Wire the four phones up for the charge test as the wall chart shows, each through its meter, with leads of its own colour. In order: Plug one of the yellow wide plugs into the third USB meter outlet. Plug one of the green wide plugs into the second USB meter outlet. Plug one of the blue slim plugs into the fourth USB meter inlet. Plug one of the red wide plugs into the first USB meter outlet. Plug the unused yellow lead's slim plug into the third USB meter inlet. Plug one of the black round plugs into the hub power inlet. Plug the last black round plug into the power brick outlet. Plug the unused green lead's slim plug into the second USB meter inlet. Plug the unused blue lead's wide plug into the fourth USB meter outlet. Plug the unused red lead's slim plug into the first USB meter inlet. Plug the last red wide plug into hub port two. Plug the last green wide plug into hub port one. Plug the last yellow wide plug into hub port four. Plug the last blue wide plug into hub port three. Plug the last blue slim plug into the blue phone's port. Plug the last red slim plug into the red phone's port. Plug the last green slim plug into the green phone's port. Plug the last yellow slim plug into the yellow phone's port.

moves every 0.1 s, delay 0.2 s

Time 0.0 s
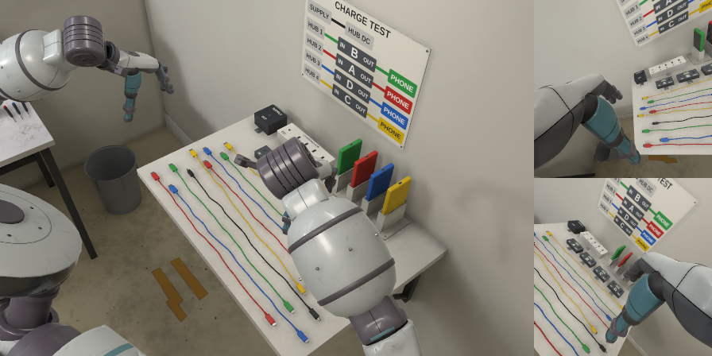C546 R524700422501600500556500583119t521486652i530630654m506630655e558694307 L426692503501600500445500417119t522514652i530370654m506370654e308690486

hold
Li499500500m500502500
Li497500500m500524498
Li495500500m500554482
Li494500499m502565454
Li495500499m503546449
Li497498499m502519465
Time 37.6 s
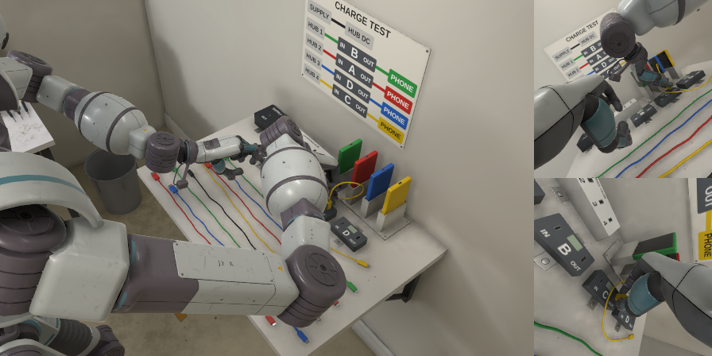C546 R545755471524584451579513560000t522545653i524575655m509554583e520693368 L489744495553582522424557470013t524465633i526418635m508446593e339692528

hold
Rt505524492
Rt506526491
Rt506525491
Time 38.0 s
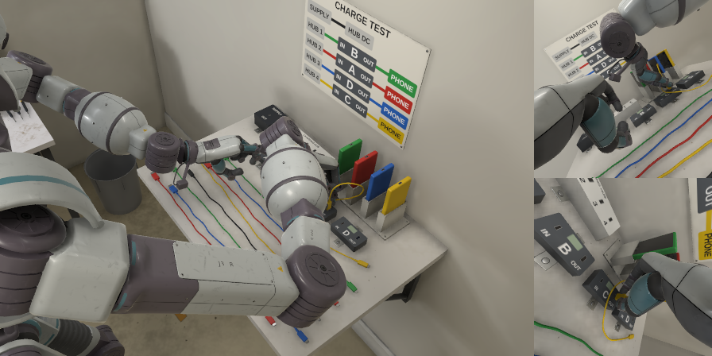C546 R545755471524584451579513560000t522545653i524575655m509554583e520693368 L489744495553582522424557470013t524465633i526418635m508446593e339692528

Rt506523491
Ri504477492
hold
hold
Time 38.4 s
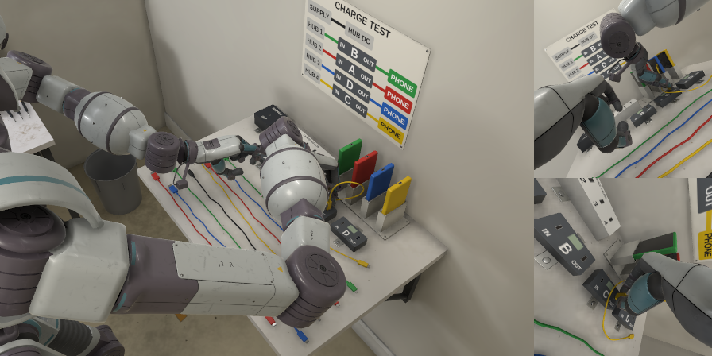C546 R544755471524584451579513560000t523547653i523577655m509554583e520693368 L489744495553582522424557470013t524465633i526418635m508446593e339692528

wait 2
R499506497
R499507497
R499508496
hold
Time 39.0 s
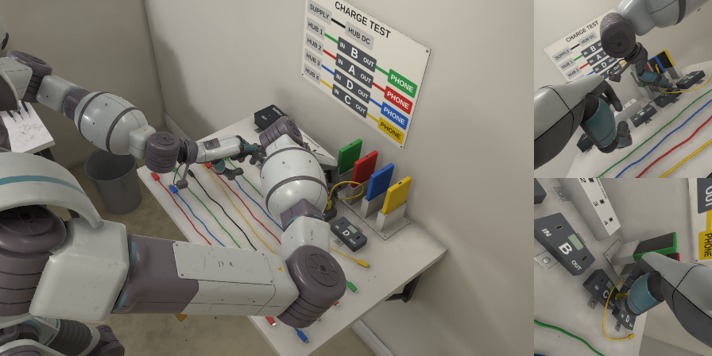C546 R544755471524584451579513561000t523547653i523577655m509554583e520693368 L489744495553582522424557470013t524465633i526418635m508446593e339692528

R499509496
R498510497e500500499
R498511497
R499508498
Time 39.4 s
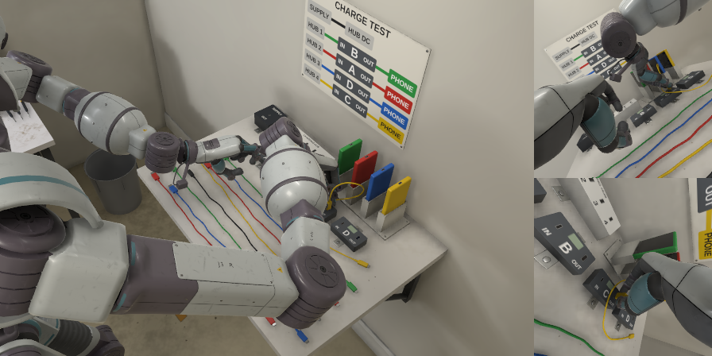C546 R544755471524584451579513561000t523548652i523578655m509554583e520693367 L489744495553582522424557470013t524465633i526418635m508446593e339692528

hold
hold
hold
hold
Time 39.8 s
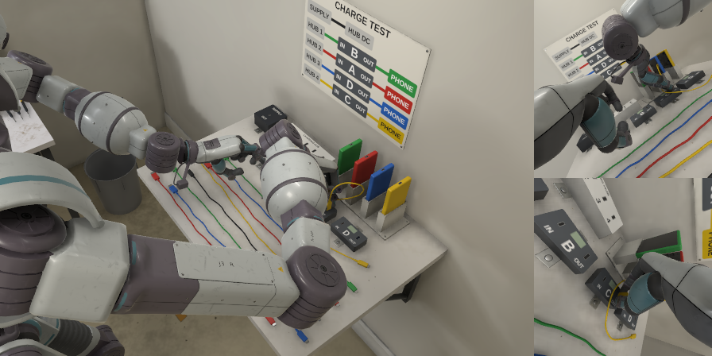C546 R544757471524584451578513561000t526548652i523578656m509554583e520693367 L489744495553582522424557470013t524465633i526418635m508446593e339692528

hold
hold
R499504499t501511496i502488497
R500503499t500501500i500499500
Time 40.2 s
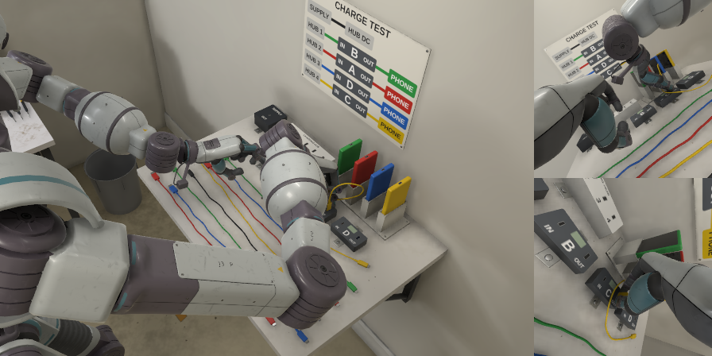C546 R544757471524584451578513561000t526548652i523578656m509554583e520693367 L489744495553582522424557470013t524465633i526418635m508446593e339692528

R500502500t500499500i500501500
hold
R500501499t500500499i500501500
R500500499501500501500t500500499i500501500
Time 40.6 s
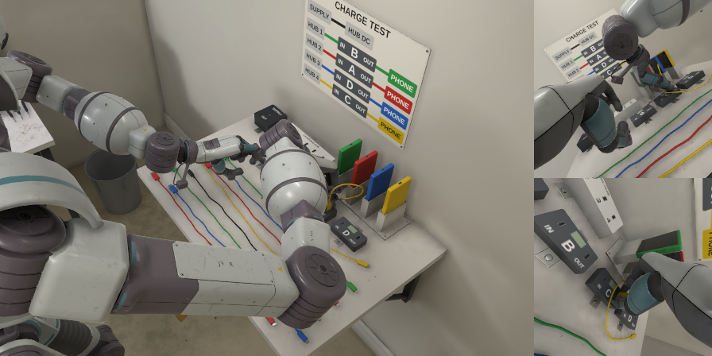C546 R544757471524584450578514561000t526546653i523580656m509554583e520693368 L489744495553582522424557470013t524465633i526418635m508446593e339692528

R501495498506501500500t500497500i499504500
R502489496512502499500
R503486495516502499500t500497500i500502499m500500501
R503488495515502499500t498495500i501498499m500500503
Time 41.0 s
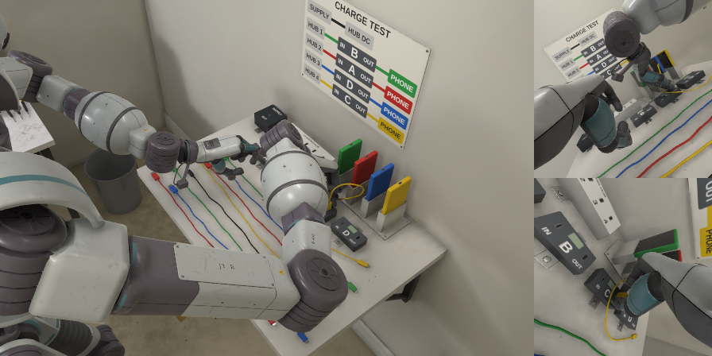C546 R545755470523587457579508560004t526544652i523583656m509554583e521693363 L489744495553582522424557470013t524465633i526418635m508446593e339692528

R502493497509501500500t497495501i501496500m500501505
Rt496496501i500496500m500501505
Rm500501504
R499502501500500500500m500500503
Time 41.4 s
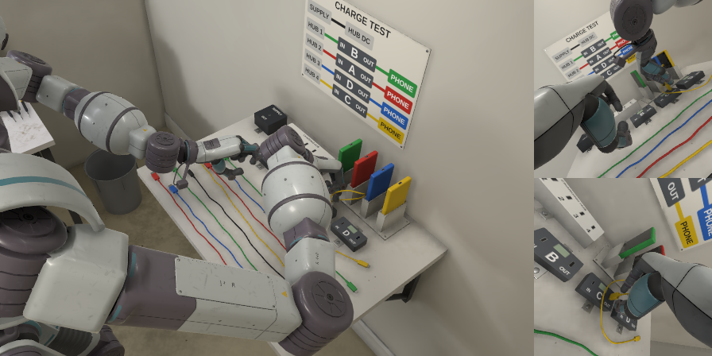C546 R545751469523592469580499560008t524539653i523581655m509554587e521694355 L489744495553582522424557470013t524465633i526418635m508446593e339692528

Rm500500503
R500501499m500500503
Rt500499500m500500503
Rm499500503
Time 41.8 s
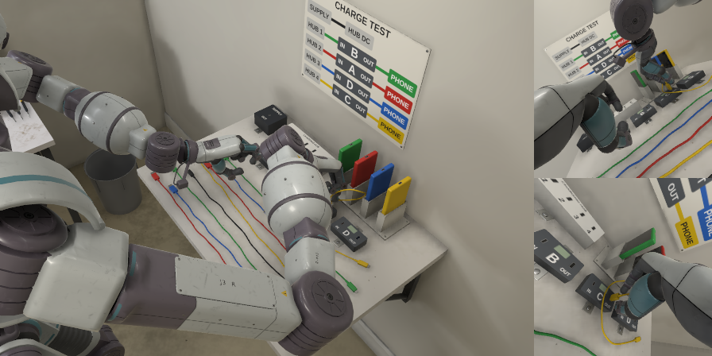C546 R545752470523592470580499560009t522538653i523579655m509555591e521694355 L489744495553582522424557470013t524465633i526418635m508446593e339692528

hold
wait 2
R500502500m500500499
hold
hold
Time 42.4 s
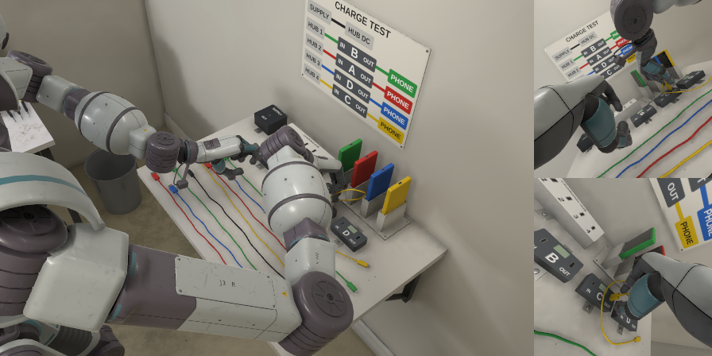C546 R545752470523592470580499560009t522537653i523579655m508554594e521694355 L489744495553582522424557470013t524465633i526418635m508446593e339692528

Rm501500500
Rm501500500
Rt501508499i503492498
hold
Rt501508499i503492498
Rt501508499i502492498
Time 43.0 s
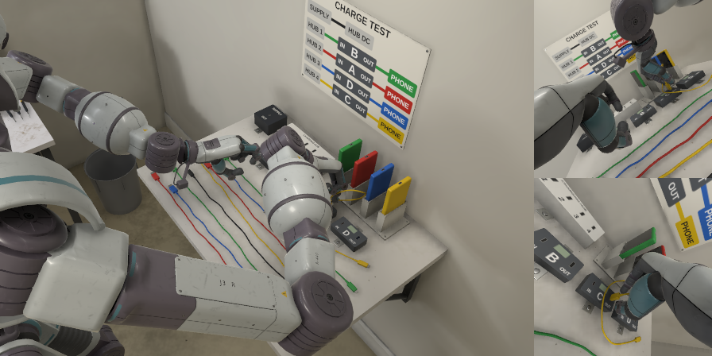C546 R545752470523592470580499560007t522539653i524577655m509554593e521694355 L489744495553582522424557470013t524465633i526418635m508446593e339692528

Rt501508499i502492498
R499501500t501507499i502492497
Rt501509498
Rt501510497i501492497
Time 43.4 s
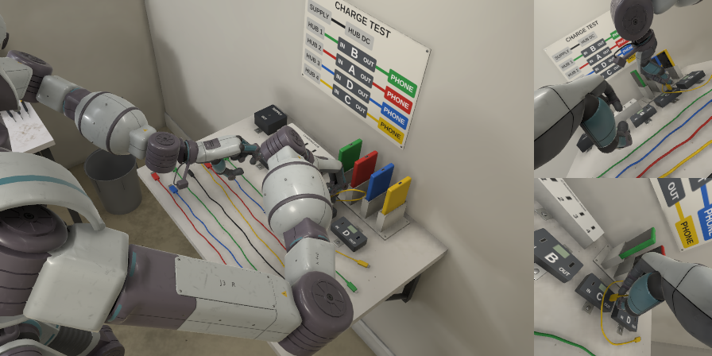C546 R546752470524592470580499560000t523547652i527572654m509554593e521694355 L489744495553582522424557470013t524465633i526418635m508446593e339692528

Ri501492497
Rt502508498i501492497
hold
hold
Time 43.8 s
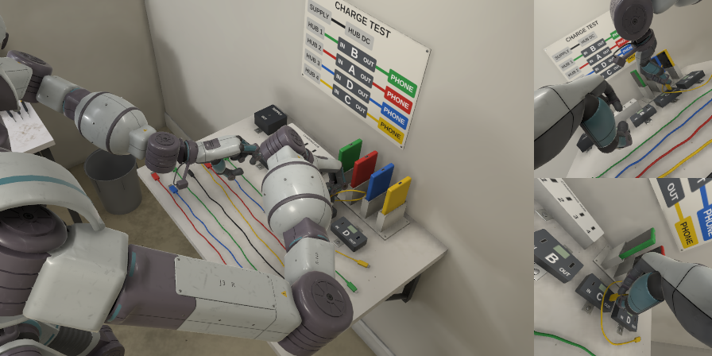C546 R546752470524592470580499560000t523550652i529570653m509554593e521694355 L489744495553582522424557470013t524465633i526418635m508446593e339692528

hold
hold
Rt497486501i493509503m499500499
Rt496481501i492512503
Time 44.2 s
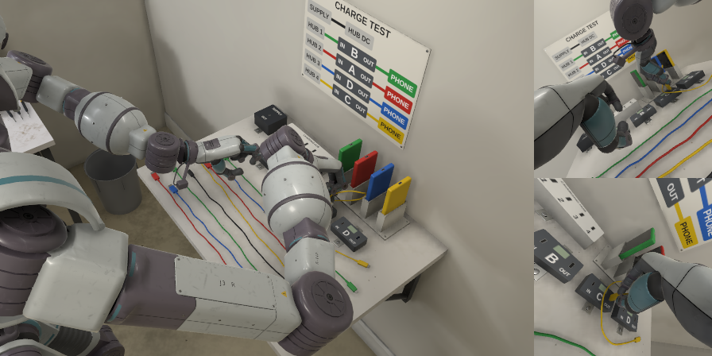C546 R545752470524592470580499560000t524551652i529570653m509554593e521694355 L489744495553582522424557470013t524465633i526418635m508446593e339692528

Rt497481501i492513503
Rt499495500i495507500
Rt500502500i499499499
Rt501504500i501496499
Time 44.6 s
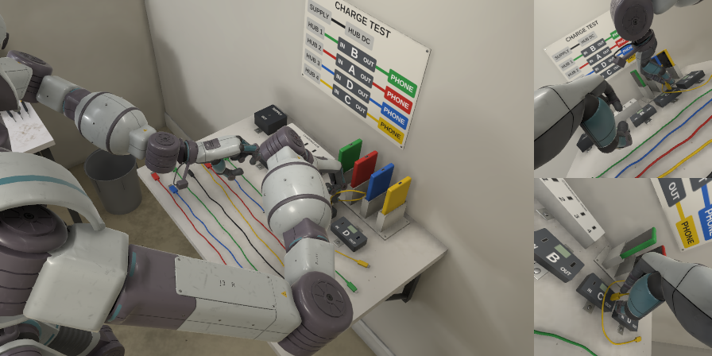C546 R545752470523592470580499560013t521534653i523581656m508555593e521695355 L489744495553582522424557470013t524465633i526418635m508446593e339692528

R501500500t501503500
R502501500500501501500
hold
hold
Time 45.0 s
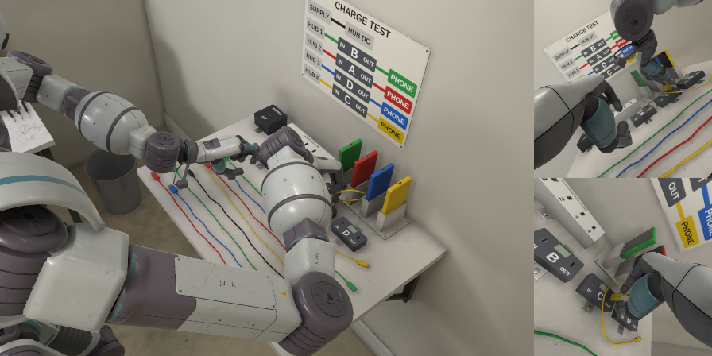C546 R545752470523592470580499560010t521536653i523580655m508554592e521695355 L489744495553582522424557470013t524465633i526418635m508446593e339692528

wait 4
Rt501505500i503495499
Rt501508499i503492498
Rt501509499i502492498
Rt501509499i502492498
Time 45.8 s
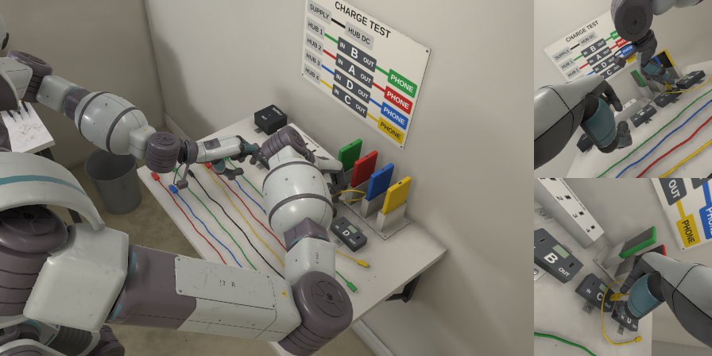C546 R546752470522593469581500559005t522540653i525576655m508554592e521695355 L489744495553582522424557470013t524465633i526418635m508446593e339692528

Rt501509499i502492498
Rt502511498
Rt503512496i502492497
Rt503512496i501492497
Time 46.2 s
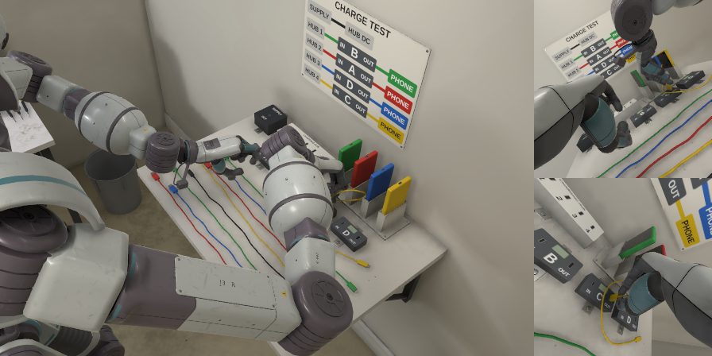C546 R546752470523593469581500559000t522547653i527572654m508554592e521694355 L489744495553582522424557470013t524465633i526418635m508446593e339692528

Rt503511496i501492497
Rt504510497i501492497
hold
hold
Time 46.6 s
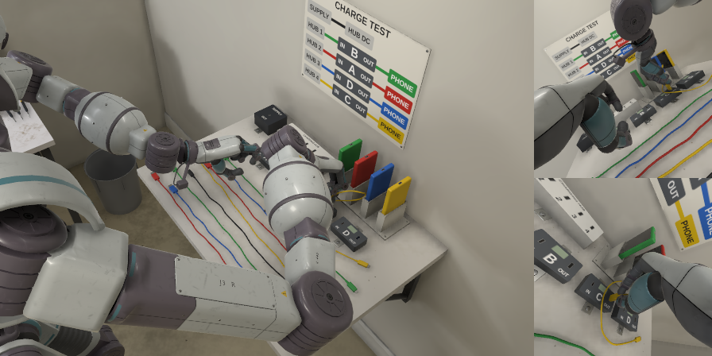C546 R546752470523593470581500559000t523550652i529571653m508554592e521694355 L489744495553582522424557470013t524465633i526418635m508446593e339692528

Rt497486501i494506502m501500501
Rt496482501i493510502
Rt496481500i493512502
Rt499494500i494507500
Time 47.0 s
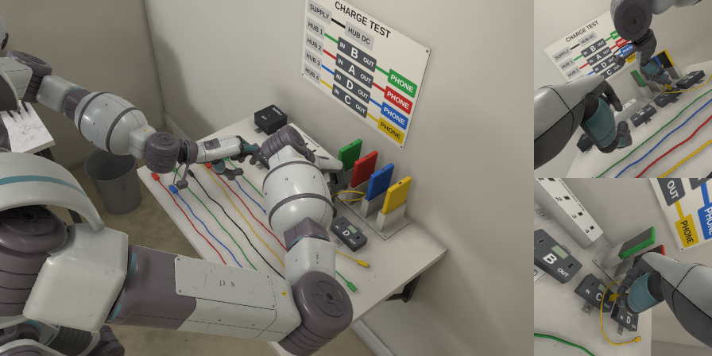C546 R546752470523593470581500559000t523549652i529571654m508554593e521694355 L489744495553582522424557470013t524465633i526418635m508446593e339692528

Rt501502500i499500500
Ri500497499m499500500
R501500499t500503500
R503500498500499500500i500498500
